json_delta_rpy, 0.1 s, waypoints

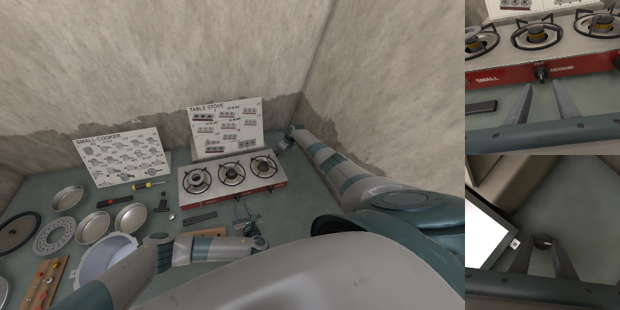R 653 -554 18, 24 10 -97, 40 -92 0, 35. L 382 -169 65, 83 -10 -55, -12 -99 1, 43. Base. Camera 125 -30 852, 58 -22 -78, -35 -94 0

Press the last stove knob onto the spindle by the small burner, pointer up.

{"right": {"position": {"x": 0.5, "y": -0.6, "z": -0.6}, "rotation": {"roll": 0.1, "pitch": -0.3, "yaw": -0.1}, "grip": 0.00}, "left": {"position": {"x": -7.5, "y": 14.6, "z": 41.0}, "rotation": {"roll": 0.6, "pitch": 0.0, "yaw": 0.1}, "grip": 0.53}, "base": {"forward": 0.0, "left": -0.4, "turn_left": 0.0}}
